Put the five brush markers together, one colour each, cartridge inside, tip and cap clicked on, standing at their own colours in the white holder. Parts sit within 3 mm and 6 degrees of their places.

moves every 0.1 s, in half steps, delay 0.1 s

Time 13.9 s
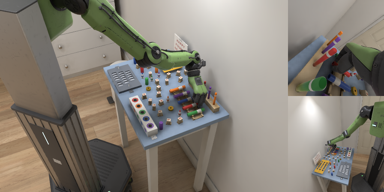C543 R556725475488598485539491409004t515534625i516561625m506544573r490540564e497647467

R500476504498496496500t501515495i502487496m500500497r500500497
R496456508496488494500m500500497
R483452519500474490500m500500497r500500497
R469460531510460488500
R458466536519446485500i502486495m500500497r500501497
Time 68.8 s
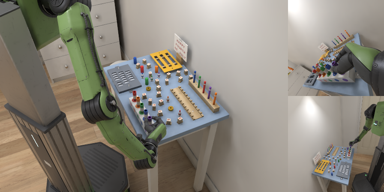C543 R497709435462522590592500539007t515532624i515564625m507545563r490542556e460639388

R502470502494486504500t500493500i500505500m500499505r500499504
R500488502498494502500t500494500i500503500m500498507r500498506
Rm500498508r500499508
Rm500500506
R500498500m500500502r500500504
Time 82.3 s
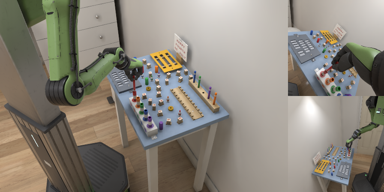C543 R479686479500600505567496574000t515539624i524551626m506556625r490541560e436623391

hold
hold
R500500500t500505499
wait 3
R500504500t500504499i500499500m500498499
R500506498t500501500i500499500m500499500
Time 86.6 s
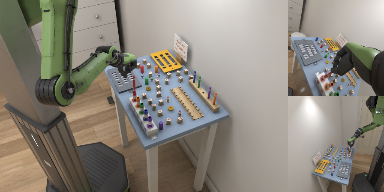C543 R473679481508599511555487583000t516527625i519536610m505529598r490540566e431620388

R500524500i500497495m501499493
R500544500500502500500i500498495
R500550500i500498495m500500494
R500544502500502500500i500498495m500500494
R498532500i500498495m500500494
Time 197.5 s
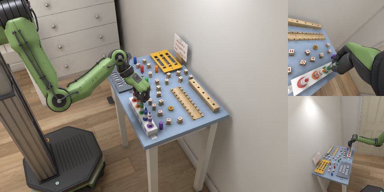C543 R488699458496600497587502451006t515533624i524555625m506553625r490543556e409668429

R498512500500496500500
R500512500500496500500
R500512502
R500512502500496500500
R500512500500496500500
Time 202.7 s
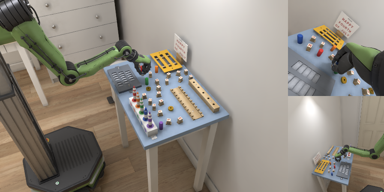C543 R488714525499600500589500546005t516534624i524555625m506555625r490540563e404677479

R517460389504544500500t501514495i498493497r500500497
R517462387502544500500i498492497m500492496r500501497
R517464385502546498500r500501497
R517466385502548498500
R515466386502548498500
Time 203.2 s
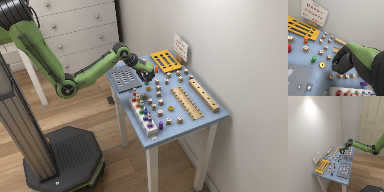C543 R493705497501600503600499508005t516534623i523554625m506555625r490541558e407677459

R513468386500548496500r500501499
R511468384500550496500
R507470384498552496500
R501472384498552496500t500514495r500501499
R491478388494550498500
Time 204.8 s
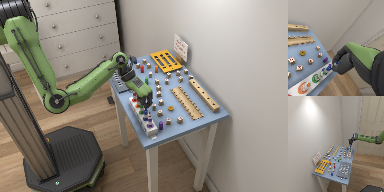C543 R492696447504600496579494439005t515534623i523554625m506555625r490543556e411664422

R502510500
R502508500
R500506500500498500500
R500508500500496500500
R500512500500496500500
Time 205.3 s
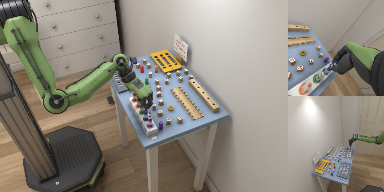C543 R493698447505600497579494439005t515534623i523554625m506555625r490543556e410664422

R500512500500496500500
R500512500500496500500
R500510500500496500500
R500510502500494498500
R500512502
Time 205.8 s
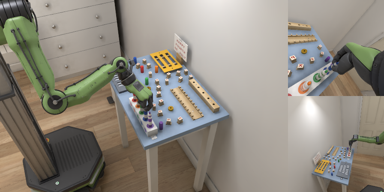C543 R493701447505600497581494442005t515534623i523554625m506555625r490543556e409664421

R500512500500496500500
R500512500500496500500
hold
hold
Rt500513496i499494498
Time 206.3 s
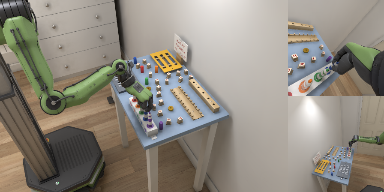C543 R493703448506600497583493445005t515535623i523554625m506555625r490543556e407664421

R498502498500502502500t500506498i500497499m500496498
R498498498t500499500i499500500m500501500
R500496498500502500500t500498500i499502500m500502500
R502490500t500498500i500503500m500503500
R500468500498502498500t500497500i500504500m500504500
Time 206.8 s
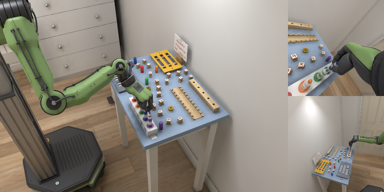C543 R492702447506600497583494444009t515532623i523556625m506557625r490543556e407664421

R502448506496500496500t500493500i500511500m500510500r500499503
R517454531500490496500i500510500r500499505
R534478559504476496500t500497501r500499505
R541502586508466498500r500499506
R538514604508460500500r500499505
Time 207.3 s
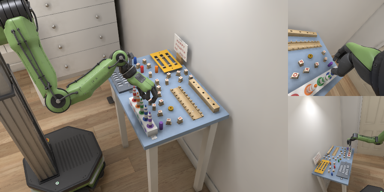C543 R497694455509600498588491453026t515526624i523567625m506567625r490542561e411665424

R530520611506458504500r500499504
R525524613504458506500
R521526615502458506500
R519528615502460504500
R517528615500460504500
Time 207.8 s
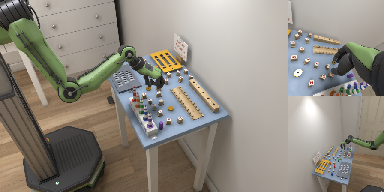C543 R503700484504600504599497487026t515526624i523567625m506568625r490540566e415672447

R515528617500460504500
R513526617498460504500
R511528617498460504500
R511528617496460502500
R511526617496462502500
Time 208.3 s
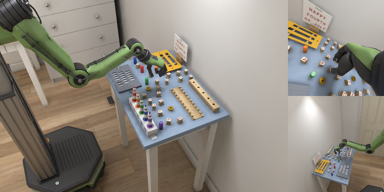C543 R506707513499600503597501523026t515526624i523567625m506568625r490540566e419672470

R509524616498462500500
R505524616498464498500
R502524608500470498500
R500520590500476496500
R500518554500486496500
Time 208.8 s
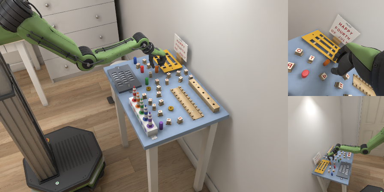C543 R508714542499600500586501551026t515526624i523567625m506568625r490540566e425664490

R499514522
R498508504
R498502500
hold
R500500500500500500500
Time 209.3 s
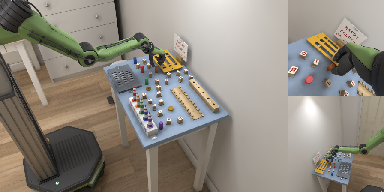C543 R508716546500600500584500555026t515526624i523567625m506568625r490540566e426662494

R500502500t500505500i500496500m500496500
R500512500i500495500
R500524500t500505500i500495500m500495500
R500526500t500505500i500495500m500495500
R500518500t500505500i500495500m500495500
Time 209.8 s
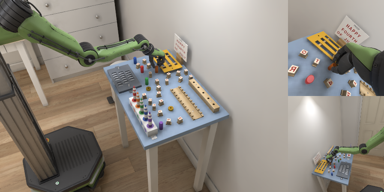C543 R507719547500600500584500555016t515531625i523562625m506563625r490540566e426661494

Rt500500499i500495500m500498500
Rt500504499i500499500
Rt501510497i499497498m500497498r500500499
R500500500t501515496i499496498m500495498r500500497
R500478500t501511497m500496498
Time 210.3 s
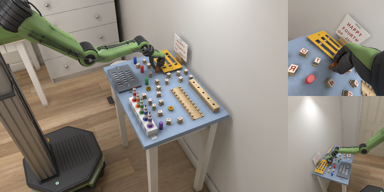C543 R508721547500600500584500555012t515533624i524560625m506561625r490540565e427661494

R498452494500502500500r500500497
R493444468500508502500m499495498r500500497
R485452435500518504500
R476458413502526504500t501511497i499494498m500494498r500500497
R472458403504530502500t501512496
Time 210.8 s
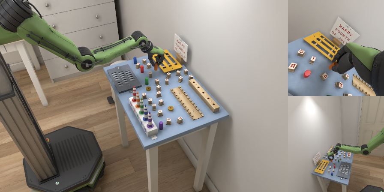C543 R506710538498600501588501548011t515534624i524560625m506561625r490541560e423665490

R470458399504532500500t501513496i499493498r500501497
R468458401504534500500m499493497
R468460401504534500500r500501498
R468460401504534498500r500501499
R466458399504536496500
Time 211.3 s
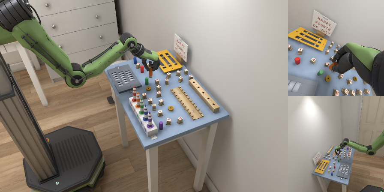C543 R498699513499600505598499521010t515535624i524559625m506561625r490542557e414674472

R464458398502536496500
R464460400500536496500
R464462400498536496500
R464464400496536498500
R464466400494534498500
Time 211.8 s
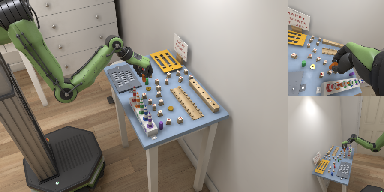C543 R489689487505600507599495490010t515535624i524559625m506560625r490542556e409675449

R468474409490532500500
R473484421488526504500
R484498451492516504500
R495506482
hold
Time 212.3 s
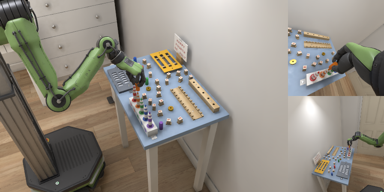C543 R483685469506600499595494469010t515535624i524559625m506560625r490542556e408670431

R502502500498498500500
hold
R500502500
hold
hold
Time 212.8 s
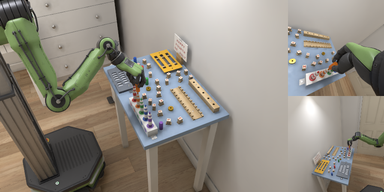C543 R483686469506600498595494470010t515535624i524559625m506560625r490542556e408669430

R502506500502510506500
R502516500506518512500
R502528500504512510500
R502536500502498504500
R500536500500492500500
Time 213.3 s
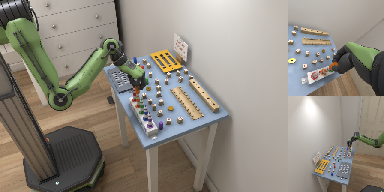C543 R483690469499600500593501463010t515535624i524559625m506560625r490542556e409670433

R498530500500492498500
R498522500
R500514500500498500500
hold
hold
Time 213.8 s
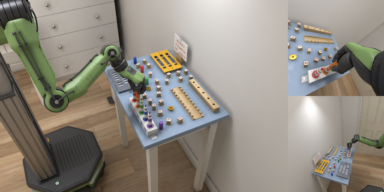C543 R483696469500600500595500467010t515535624i524559625m506560625r490542556e405671432

Rt501509497i498495498m500495498r500501499
Rt500503499i499498499m500498499r500501500
R500498500t500499500i500501500m500501500r500499500
R500494500t500498500i501502500m500502500r500499501
R500482500498500498500t500497500i501503500m500504500
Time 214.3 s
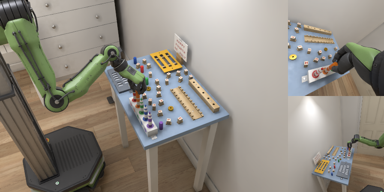C543 R483695469500600500594500467013t515533624i524560625m506561625r490542556e405671432

R500468500t500496500i500504500m500504500
R500460502498498496500t500495500i500506500m500505500r500499504
R500462502498498494500m500503500r500499505
R500476500r500498506
Rm501500500r500499505
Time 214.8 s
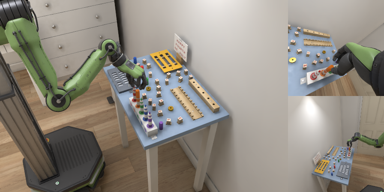C543 R483688469503600499595496468025t515527624i524567625m506567625r490541561e407670431

Ri499500500r500500504
hold
B499500501
Rr500500501 B490500505
B475500514
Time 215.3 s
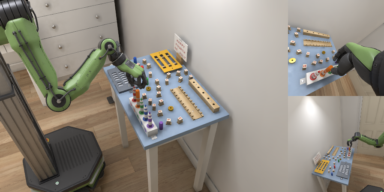C543 R483687469503600499595496468025t515527624i523567625m507567625r490541566e408670431

B461499522
R490494498 B455499526
B459499523
B472500515
hold
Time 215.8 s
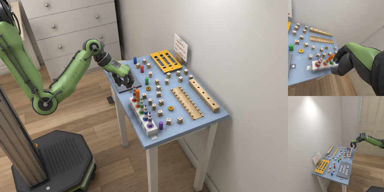C543 R467687469504600499597496475025t515527624i523567625m507567625r490540566e396670427

hold
hold
R500500500
hold
hold
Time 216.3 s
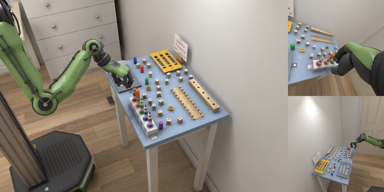C543 R467687470504600499597496476025t515527624i523567625m507567625r490540566e395670426

hold
hold
R509510528502490502500
R518520557504478504500
R527528583504470506500
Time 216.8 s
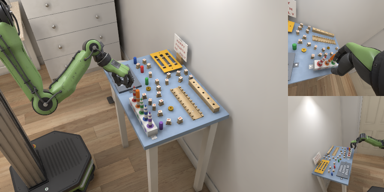C543 R468688473503600500598498480025t515527624i523567625m507567625r490540566e395670428

R532532595504466506500
R532536601504464504500
R530538601504464502500
R530536601502466502500
R530536603502466502500
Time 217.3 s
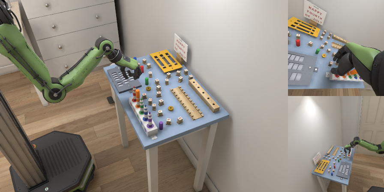C543 R475697497497600503599502510025t515527624i523567625m507567625r490540566e396675450

R530536603500466502500
R528538603500466500500
R528536603500466500500
R526536603498468498500
R524534603498468498500
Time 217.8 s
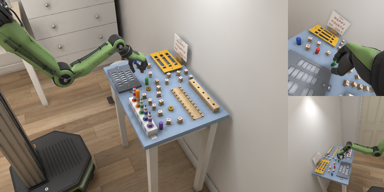C543 R482707524495600501592504539025t515527624i523567625m507567625r490540566e401672472

R522534603498470496500
R518532595500474494500
R513528581502480492500
R508522546
R503516518502496498500
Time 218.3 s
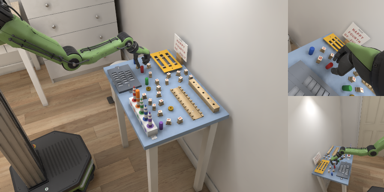C543 R487715547499600500581501559025t515527624i523567625m507567625r490540566e408662489

R500510500
hold
hold
hold
R500512500t500504500i500497500m500497500
R498524498t500505500i500496500m500496500
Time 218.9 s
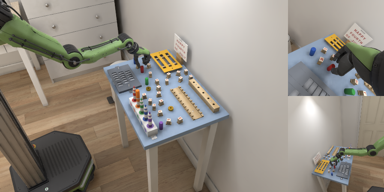C543 R487716548500600500580500560025t515527624i523567625m507567625r490540566e409661490

R498526498500500500500t500505500i500496500m500496500
R500518500t500504500i500496500m500496500
Rt500504500i500496500m500496500
R500502500t500504500i500496500m500496500
Rt500499500i500495500m500501500
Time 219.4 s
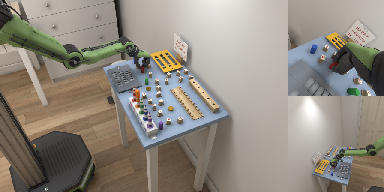C543 R487721548500600500580500560014t515532625i523561625m507561625r490540566e410661490

R500498498t501505498i500498499m500499499r500500499
R500476500t501511496i499497498m499496498r500500497
R500452496500502500500t501512496
R497442470502508502500t501508498r500500497
R497446436500518504500t500508498i499495499r500500497
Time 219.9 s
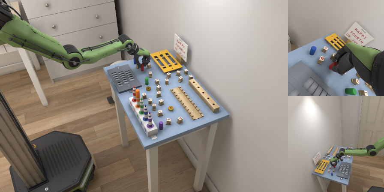C543 R487716547500600500581500559011t515534624i523561625m506561625r490541564e409662490

R494450412502526504500t500509498r500500497
R492450404504530502500t501510497i499494498m500495498r500500497
R488452399504534502500t501512496i499493498m500494498r500500497
R488452399504534502500
R486452397504536500500r500501498
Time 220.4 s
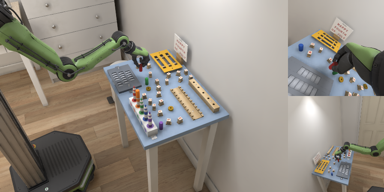C543 R485703527498600503592501540011t515534624i523560625m506560625r490541559e404670476

R486452397502536498500r500501498
R486452397502536498500
R484452399500536498500
R484456399498536498500r499501499
R484460397496536498500
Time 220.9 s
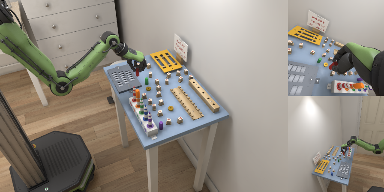C543 R482691501501600506600499509011t515535624i523560625m506560625r490542557e402673456

R486472403492532500500
R487484417490526502500
R494496450492516504500
R499504480496506502500
R500506496
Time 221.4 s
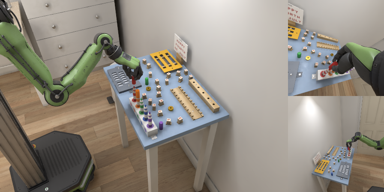C543 R479685479502600500599498484011t515535624i523560625m506560625r489543556e403670440

R500506500
hold
hold
hold
R498506500500496496500
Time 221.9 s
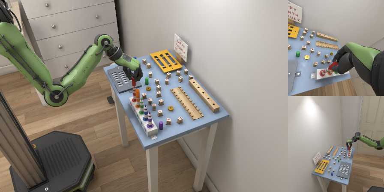C543 R479686479502600500599498484011t515535624i523560625m506560625r489543556e403670439

R496516500500492494500
R496528500500490496500t500511496i499493497m500494497r500501500
R498536500500492498500
R500538500500494500500
R500534500500496500500
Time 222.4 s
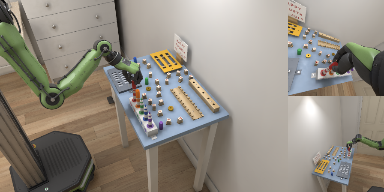C543 R478692479505600500599495490011t515534624i524559625m506560624r489543556e399672437

R500522502
R500514500500498500500
R500506500
hold
hold
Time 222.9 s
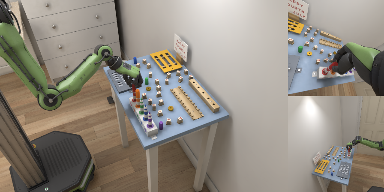C543 R479696479505600500600495492011t514534624i524559625m506560624r489543556e397672436

Rt500506498i499497499m500497499
R500498500t500501500i500499500m500499500
R500496500t500499500i500502500m500502500
R500492502t500498500i500503500m500503500
R502480512500498498500t500497500i500504500m500504500
R503470528502492498500t500496500i500504500
R505482562504482498500m500503500r500499503
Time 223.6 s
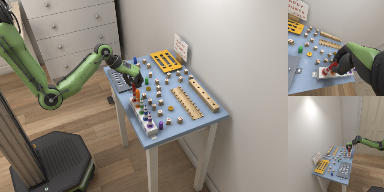C543 R479694480505600500600495493017t514531624i523563625m506563625r489543556e398672437

R510502592506474500500t501497500i500502500m500502500r501498506
R510520610506468502500i500502500m500502500r501497507
R507526612504466502500i500502501r500498506
R503530612502464504500r500499504
R501532612500464504500
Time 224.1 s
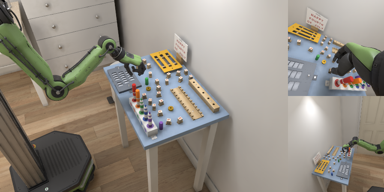C543 R480695502503600505599496515024t515527624i524567625m506567625r490540563e398675455

R499532612500466504500
R499532612498466504500r500500501
R499532612498466504500
R497532612498466502500
R495532612498466502500
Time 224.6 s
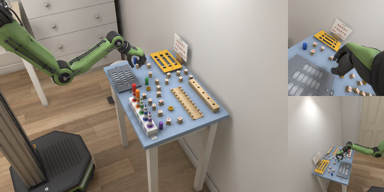C543 R480703530498600503589500545025t515527624i524567626m506567625r490540566e400671477

R493532612496466500500
R491532612498466498500
R490530610498468498500
R486526602500474496500
R487524586502480494500
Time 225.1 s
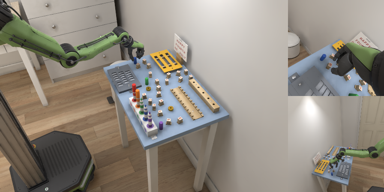C543 R478712558497600499572502569025t515527624i524567626m506567625r490540566e405661496

R490522552502488496500
R495514520
R498508502
hold
hold
